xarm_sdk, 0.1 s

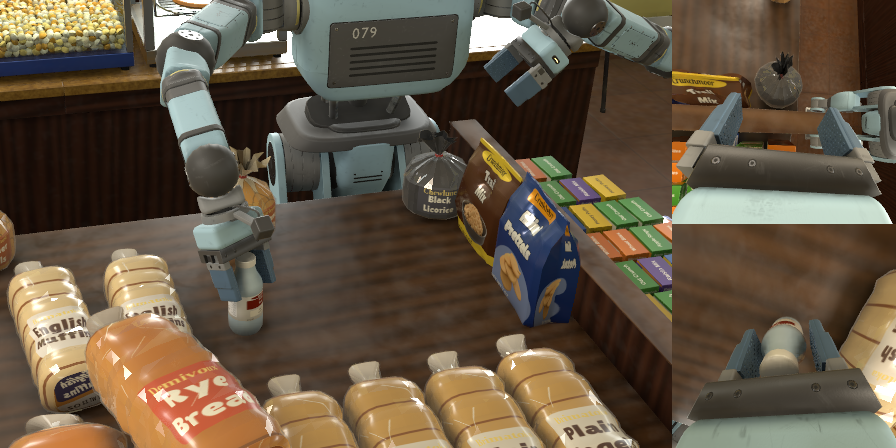R 872 -497 81, 35 20 -91, 50 -87 0, 58. L 596 27 234, -6 -74 -67, -100 8 0, 94. Camera 2099 -785 941, -81 28 -51, 30 95 4
right.set_servo_cartesian([871.5, -496.9, 81.5, -180.0, -24.0, 29.9])
right.set_gripper_position(524)
left.set_servo_cartesian([595.9, 27.1, 233.5, 179.9, -47.9, -94.8])
left.set_gripper_position(848)

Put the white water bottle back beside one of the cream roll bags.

right.set_servo_cartesian([871.5, -496.9, 81.4, -180.1, -24.0, 29.9])
right.set_gripper_position(497)
left.set_servo_cartesian([596.0, 27.3, 233.5, 180.0, -47.9, -95.0])
